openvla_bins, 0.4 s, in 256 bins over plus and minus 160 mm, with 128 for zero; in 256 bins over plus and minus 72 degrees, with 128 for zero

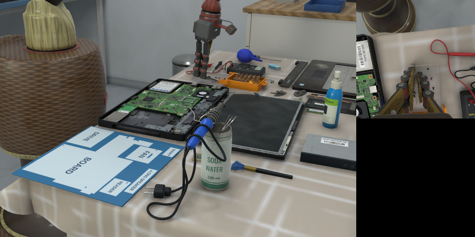R 78 -157 1478, -13 89 44, 49 -33 80, 6. Base. Camera 457, 1 -92 -39

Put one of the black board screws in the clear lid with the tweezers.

128 129 128 128 128 128 25 128 128 128
